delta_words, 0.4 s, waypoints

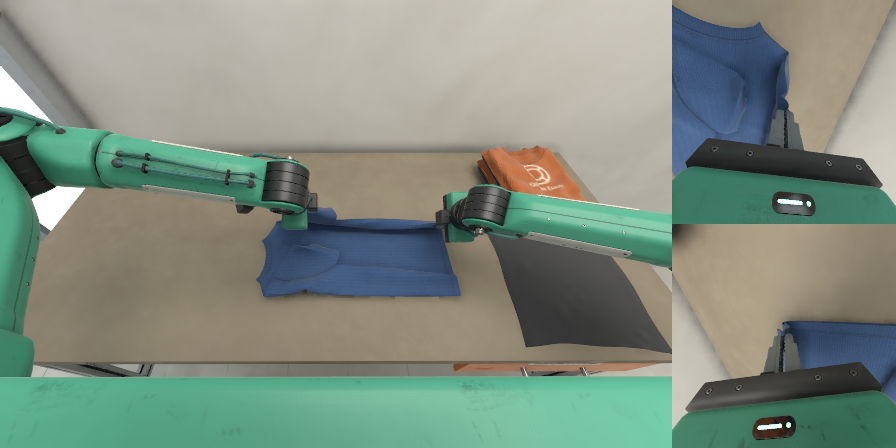R 276 559 436, -1 86 51, 0 51 -86, 4. L -83 489 419, -1 87 50, 0 -50 87, 2. Base. Head 0 52. Camera 1408, 0 79 61, 100 0 0

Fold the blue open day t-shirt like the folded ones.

R down 7 near 13 tipaway 5 open 2 L down 24 near 42 tipaway 5 close 2 B500500500
